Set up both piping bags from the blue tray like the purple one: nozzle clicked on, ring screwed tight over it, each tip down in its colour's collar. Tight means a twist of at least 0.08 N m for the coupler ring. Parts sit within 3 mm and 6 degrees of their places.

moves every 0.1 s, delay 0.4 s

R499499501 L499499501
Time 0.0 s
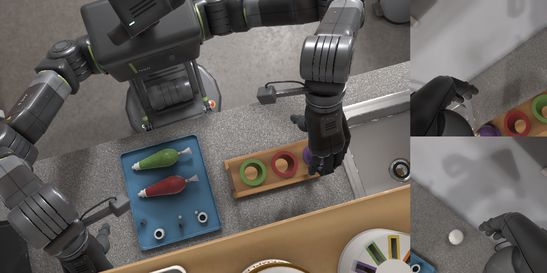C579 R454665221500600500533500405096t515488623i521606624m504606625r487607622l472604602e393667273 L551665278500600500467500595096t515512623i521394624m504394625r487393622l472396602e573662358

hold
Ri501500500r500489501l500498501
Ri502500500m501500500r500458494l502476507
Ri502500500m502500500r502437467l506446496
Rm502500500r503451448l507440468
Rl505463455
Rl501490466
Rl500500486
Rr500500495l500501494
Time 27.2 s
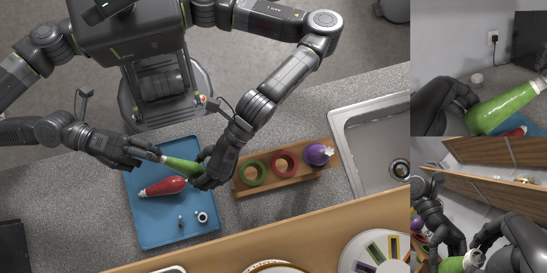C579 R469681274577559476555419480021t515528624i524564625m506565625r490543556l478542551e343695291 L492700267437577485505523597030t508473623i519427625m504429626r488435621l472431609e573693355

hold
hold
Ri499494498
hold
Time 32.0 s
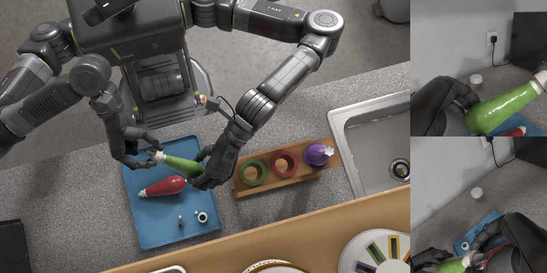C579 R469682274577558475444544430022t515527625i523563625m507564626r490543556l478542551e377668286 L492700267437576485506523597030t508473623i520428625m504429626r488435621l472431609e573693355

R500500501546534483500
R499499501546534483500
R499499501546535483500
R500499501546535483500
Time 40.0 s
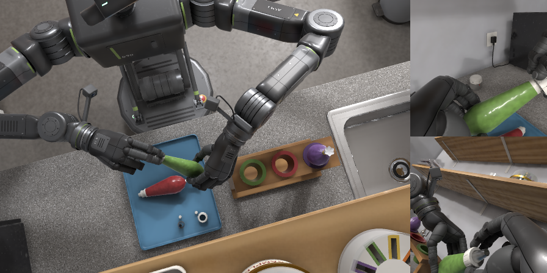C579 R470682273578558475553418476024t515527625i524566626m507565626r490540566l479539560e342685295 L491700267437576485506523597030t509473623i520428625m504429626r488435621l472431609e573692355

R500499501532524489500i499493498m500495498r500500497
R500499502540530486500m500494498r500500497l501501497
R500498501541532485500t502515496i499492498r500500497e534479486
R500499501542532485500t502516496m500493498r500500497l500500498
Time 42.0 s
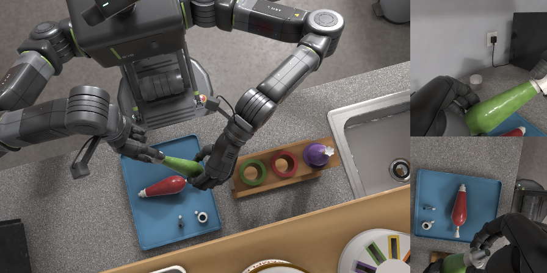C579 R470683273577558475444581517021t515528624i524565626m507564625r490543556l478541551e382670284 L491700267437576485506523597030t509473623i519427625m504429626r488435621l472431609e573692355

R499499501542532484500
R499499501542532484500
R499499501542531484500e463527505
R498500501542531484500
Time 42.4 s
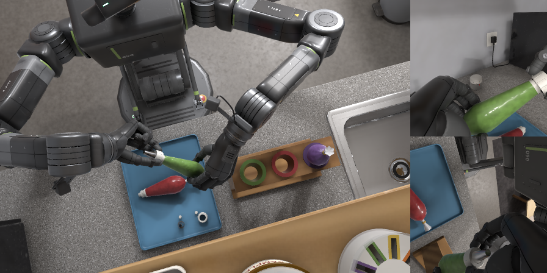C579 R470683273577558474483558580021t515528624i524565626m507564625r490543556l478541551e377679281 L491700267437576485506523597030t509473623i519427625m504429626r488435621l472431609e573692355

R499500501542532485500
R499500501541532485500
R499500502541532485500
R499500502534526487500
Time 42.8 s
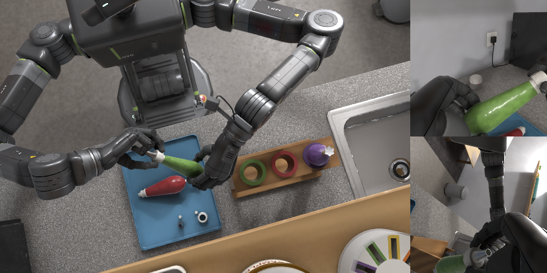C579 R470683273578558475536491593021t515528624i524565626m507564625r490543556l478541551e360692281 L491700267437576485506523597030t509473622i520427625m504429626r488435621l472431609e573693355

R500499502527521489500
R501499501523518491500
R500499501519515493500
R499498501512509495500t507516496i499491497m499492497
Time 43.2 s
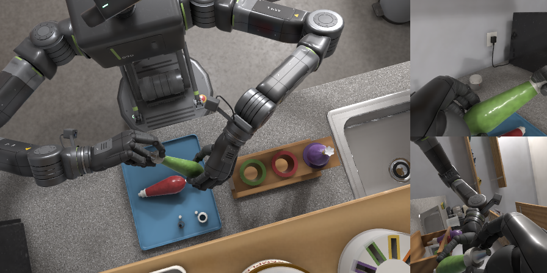C579 R470683273577559475561443555021t515528624i524565626m507564625r490543556l478541551e349695286 L491700267437576485506523597030t509473622i520427625m504429626r488435621l472431609e573693355

hold
hold
hold
R500499502509506497500
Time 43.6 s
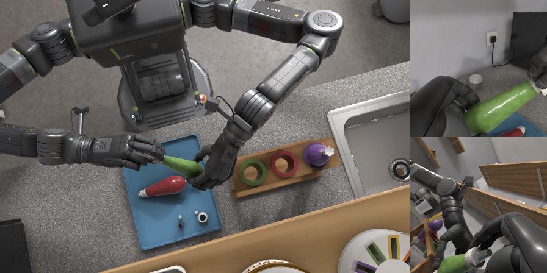C579 R470683273578558475562422512021t511529624i524565626m507565625r490543556l478541551e342681296 L491700267437576486506523597030t509473622i520427625m504429626r488435621l472431609e572693355

R500498502516512494500t509516496e504457522
R499498502513511496500
Lt507467486r501505499
Rt510517496i497491498
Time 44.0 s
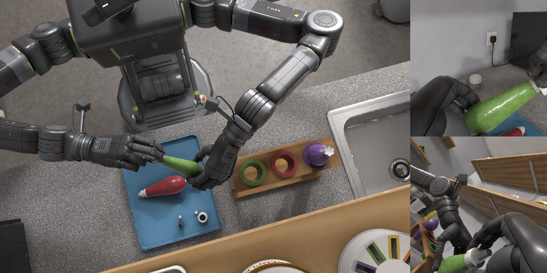C579 R470683273578557475561421509021t512528624i525564625m506565625r490543556l478541551e342681296 L491700267437576486506523597030t509473622i520427625m504429626r488435621l472431609e572693355

hold
hold
Rt505508498i499495498m500497499
R500498502501501499500t499500500i501500500m500499500
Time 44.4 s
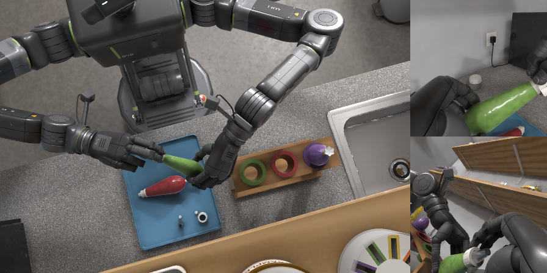C579 R470683273578558475557419490021t512529624i525565625m506564625r490543556l478541551e343669303 L491699268437576486506523597030t508473622i520427625m504429626r488434621l472431609e572692355

Rt500499500i500501500m500501500
Rt500498500i500501500m500502500
Rt501498500i500502500m500503500 L500499501499500500500
R499499502498499501500t501498500i500503500m500503500
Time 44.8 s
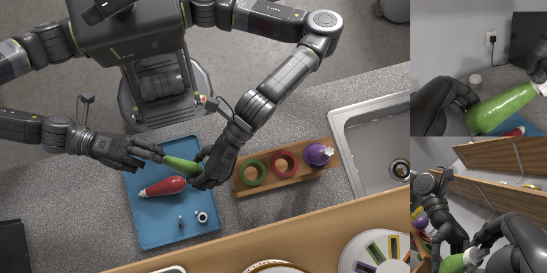C579 R470683273578558475557419490021t512529624i525566626m506564625r490543556l478541551e343669303 L491700267437576486506523597030t508473622i520427625m504429626r489434621l472431609e572692355

R497497504490492504500t502493500i500507500m500508500r500498504l500500502
R494494504481485507500t502494500i499506500r500499503l500499503 L499498501
R490493501474481509500t502496500r500498507l501498506e495556474 Lr500504499
R487492501469478510500r500500504l500499503e502548477
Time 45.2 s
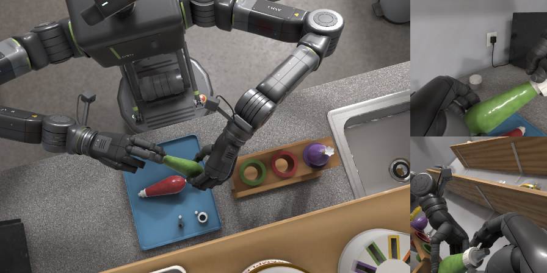C579 R470683273578558475557418489026t512526625i525568626m506566625r490543556l478541551e343668303 L491700267437576485506524597030t509473622i520427625m504429626r489435621l472431609e573693355

R488490505467475511500r500500504e510531480
R488489506463472513500t501500500r500500502l500500502e518514481
R488488507459469514500r500500502e525499482 L501496502499500499500
R487489506457467515500 L504495502496501496500
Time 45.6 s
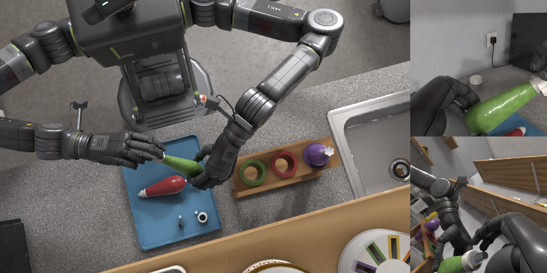C579 R468681274577558474563427524039t514520625i524574626m506574625r490541561l479540555e342687294 L491700267437576485506524597030t509473622i520427625m504429626r488435621l472431609e573693355

R487489506457467516500r500499501l500500502 L507490502492502491500
R487490505457467516500r500499501 L512484502485504484500
R490495502458467516500r500499501l501500501 L515479502480506478500e501491508
R499513492459463514500 L517477502478506475500e501490509
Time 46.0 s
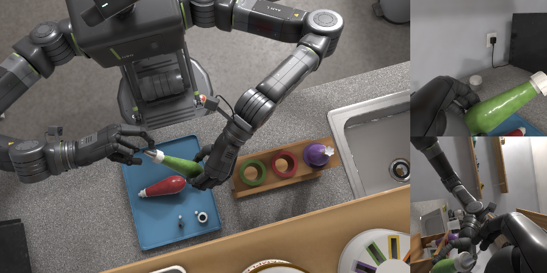C579 R463677275578557474551466579039t515520625i524574626m506574625r490541564l478540558e351689287 L491699267438577484507525597030t509473622i520427625m504429626r488435621l472431609e573692355

R510533480462461513500 L517478502478506475500e502494509
R518548470464460513500 L517480502478506476500e503496511
R523553465464459513500l500499500 L517479502477507476500
R525551463464458513500 L517479503477506476500
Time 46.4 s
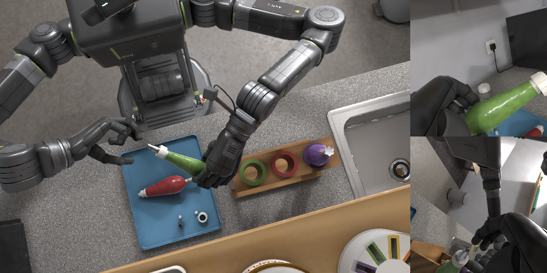C579 R458674276579557477507529595039t515520625i524574626m506574625r490540566l479540559e364680284 L497693267457585470521542588030t509473622i520427625m504429626r488435621l472431609e573689358

R525547460465458514500e543497495 L516480503478506476500
R524540457468457516500e544489501 L516480503478506475500
R522533455471456519500e549486505 L517481502478506475500
R519526456475455524500e557485510 L518481502477507475500
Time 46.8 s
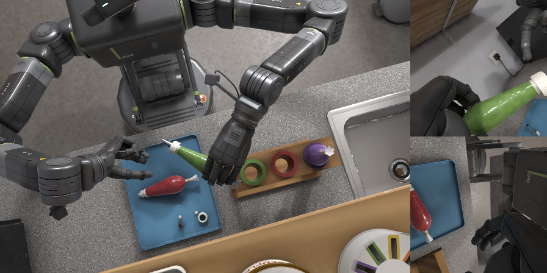C579 R465691266579560491459564565039t515520625i524574626m506574625r490540566l479539559e377682279 L505686266481584449543554573030t509473622i520427625m504429626r488435621l472431609e574688362

R515521459478456528500e561488513 L518482501478507476500
R512517462480458531500e562497514 L518482501478506476500
R510517466481460533500e555506514 L518482501477506476500
R508524473482467529500e537516506 L518482501477506475500
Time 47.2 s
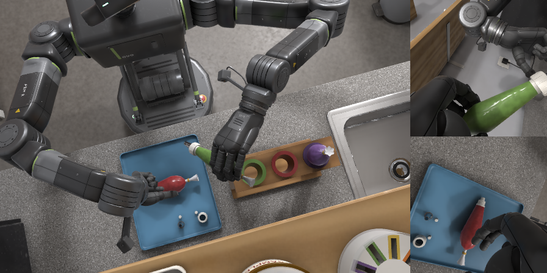C579 R476711248562578510423563487039t515520625i524574626m506574625r490540566l479539559e402678280 L514677266506563423571551548030t509473622i520427625m504429626r488435621l472431609e576690368

R506531480485475522500e518524498 L518484500478506475500e501506506
R503532488490485512500e504525493 L517489499479506476500
R500527495e500519493 L515496499481505479500
R499515500 L509505501488503486500
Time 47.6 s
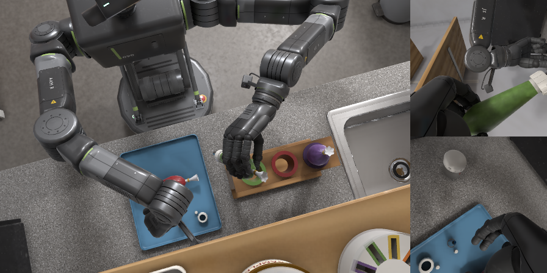C579 R480719235522597513428525435039t515520625i524574626m506574625r490540566l479539559e419678285 L522670266515537408588537529030t509473622i520427625m504429626r488435621l472431609e578693373

R499504501499500500500 L503509501
L499507502499501498500
hold
hold
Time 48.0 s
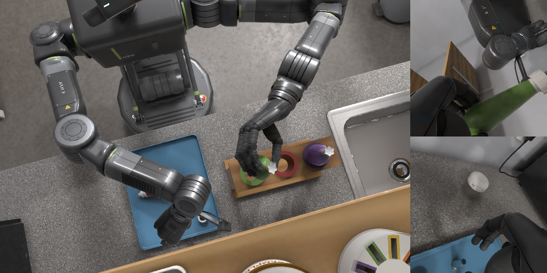C579 R481733229500600502443502418039t515520625i524574626m506574625r490540566l479539559e423688283 L530665265513502401599509513030t509473622i520427625m504429626r488435621l472431609e579699378

hold
hold
hold
L497497501
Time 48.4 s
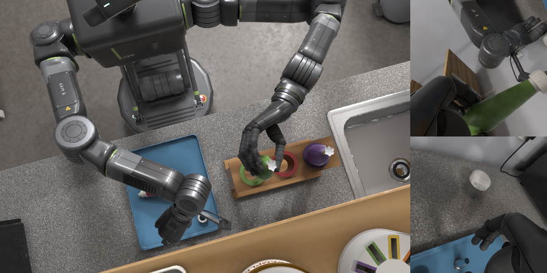C579 R481733229500600501444501417039t515520625i524574626m506574625r490540566l479539559e423688283 L531667266512499401599506512030t510473622i520427625m504429626r488435621l472431609e579700378

R498499501
hold
L498498501
hold
Rt500501500i499498500
R499503501t500505500i499494500m500496501 L499506501499500500500
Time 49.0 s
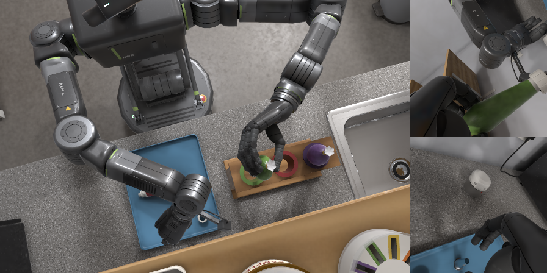C579 R481733229500600501443501417039t515520625i524574626m506574625r490540566l479539559e423688283 L530667266512499401599506512030t510473622i520427625m504429626r488435621l472431609e579700378

R499510501499500500500t500505500 L499518501498499499500
R499518500m500495500 L500532500498499499500
R498524500t500505499i500497499m500498499e497519495 L499541500498500499500
R498522501t500501500i501500500e498520495 L499547500
R499516501 L498548500
R499507501i500501500 L498542501
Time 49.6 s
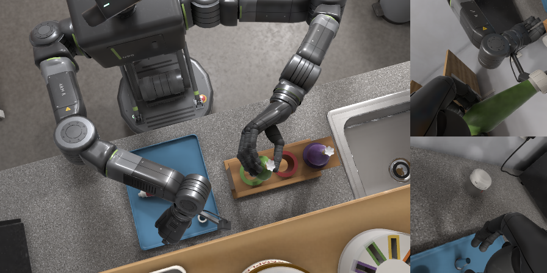C579 R481736229500600500444500417030t515524625i523569626m506570626r490540566l479539559e422690282 L531672266513497401599506513030t510473622i520427625m504429626r488435621l472431609e580702381

L498530501
L498519501t505467487r501503499
L498511500
L498506500
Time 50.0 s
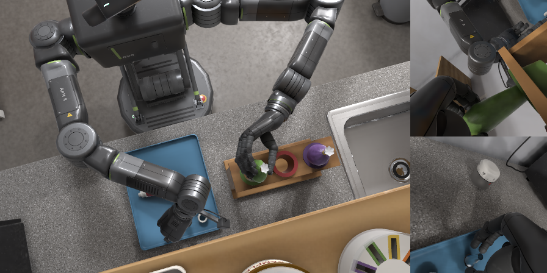C579 R481744228500600500443500417027t515526624i524568626m506569625r490540566l479539559e422695281 L531689265513496401599506512030t510473622i520427625m504429626r488435621l472431609e580707384

hold
L498499500
hold
hold
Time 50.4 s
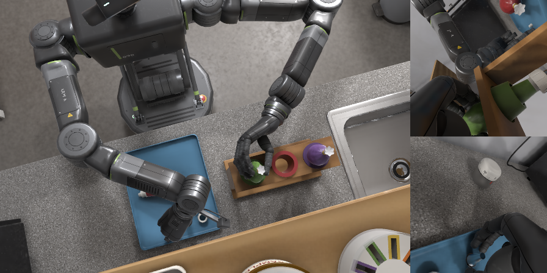C579 R481744229500600500444500417028t515525625i524568625m506569625r490540566l479539559e421695281 L531700265513496401599506512030t510473622i520427625m504429626r489435621l472431609e580712386

Rt500504500i500497500m500497500 Lt503476492i500515496m501508497r500503499
Rt500506500i500495500m500496500 L498498501500500499500t501493498i500505499m500502499r500501500
Ri500495500m500496500 Lt500501500i500499500m500499500r500499500l500499500
Rt500505500i500495500m500496500 Lt500501500i500499500m500499500r500498500l500498500
Rt500505500i500495500m500496500 Lt500501500i500499500m500499500r500497500l500497500
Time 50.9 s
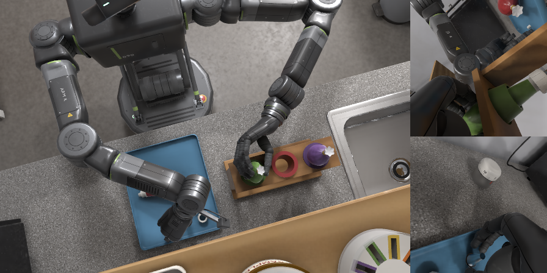C579 R481744228500600500443500417026t515526625i524568625m506568625r490540566l479539559e422695281 L531700265513496401599506512030t509473623i520427625m504429626r489435621l472431609e580712386

Rt500505500i500495500m500496500 Li499499500m500498500r500497500l500497500
Rt500505500i500495500m500496500 Lt501506500i500495500m500495500r500492500l500492500
Rt500503500i500494500m500496501 Lt503513501i500488500m500490499r500486500l501490500
Rt500502499i500499499m501500500 Lt504517501i501484500m500489499r500485500l500486500
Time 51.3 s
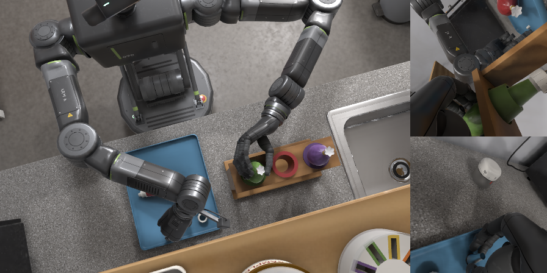C579 R481744228500600500444500417014t515533625i524561625m506563625r490540566l479539559e422695281 L531700265512496401599505512037t510477623i520424625m504426626r488433621l472429609e580711386

R499497501t501507498i499498499m500499499 L497499502t503510501i501491500m500493499r499489500
R499489501t501511496i499497498m500497497r500500497l500501498 L496498510t502503500i501499500
R498479501t501513496i499494498m499495497l501500497 L495496519500500501500i500504500
R497474502499499499500t501511496r500500497l501501497 L494494523501499502500t501499500i500505500
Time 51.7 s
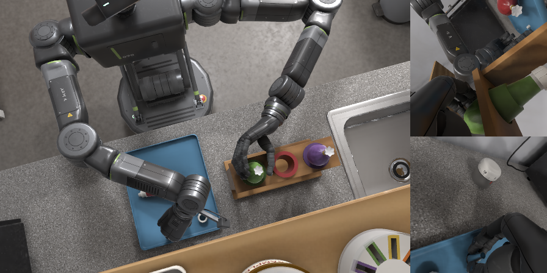C579 R481744229500600500443500417009t515535625i524557626m506560626r490540566l479539559e422695281 L531700265513496401599505512060t513489624i520412625m504417625r488419622l473417609e580711386

R497475503m500494498r500500497l501501498 L492495522502499502500
R496476503499499499500r500500497l500500498 L491495520503498503500
R496476503499498499500r500500497l500500498e495489501 L490496520504498503500e498496516
R494474505498497498500e486487500 L490495517506499505500
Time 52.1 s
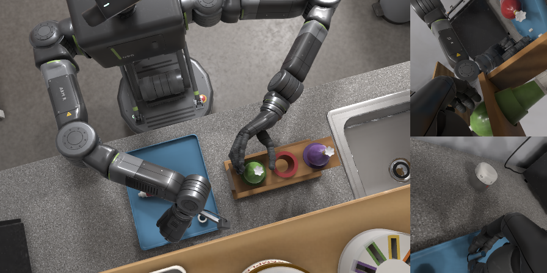C579 R481738229500600500444500417006t515538624i524557625m506561625r490540563l479539557e421692281 L530700271513497401599506513064t515492624i521412625m504414625r487414622l472412609e580710392

R489476510498494496500t502510497r500501497l500501498e475483497 L489498509512500508500e500509502
R486465512495492494500e464473500 L487490503514503510500e502497491
R483467515495492493500 L485492502517504510500e502493486
R481465518494490492500r499501499l500501498 L483493502520501510500e502491481
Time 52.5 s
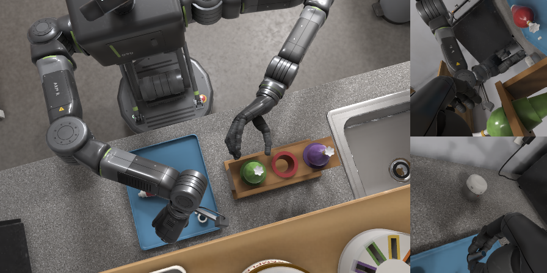C579 R480729230502600498446500416006t515538624i524557625m507560625r490540560l479540554e419687282 L527699279514501401599509514063t515492624i521414625m504414625r487414622l472412609e579706397

R478461520494488491500 L481495499523497511500e501489473
R475457522493486490500 L480497497526492511500e499485464
R471452525491484488500r500501499 L477499494529487511500e496479454
R468447528490482486500 L475503491531481511500
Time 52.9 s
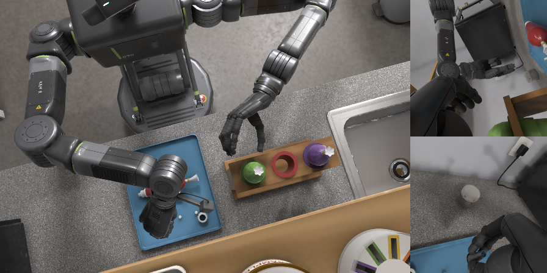C579 R474715235513599492457498410006t515537624i524557625m507560625r490541557l479541552e401678281 L522697280509528404596522515063t515492624i521414625m504414625r487414622l472412609e580706393

R467444530490481486500 L474506488529476510500
R468447529490482487500e447505515 L474509487527473509500
R474456524491485489500 L473511485525470507500
R482469516494489492500 L472513484523468505500e461463441
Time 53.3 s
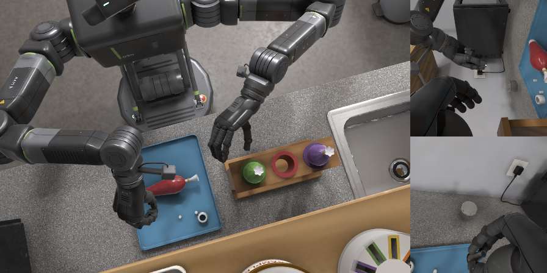C579 R463696244532594485477492403006t515537624i524557625m507560625r490542556l478542551e377673283 L513699278516565425587526541063t515492624i521414625m504414625r487414622l472412609e579698374

R491483508497494495500 L470515482520466503500
R497493504 L468516480518465502500
L466516480515465503500
L464515479511463505500e439480457
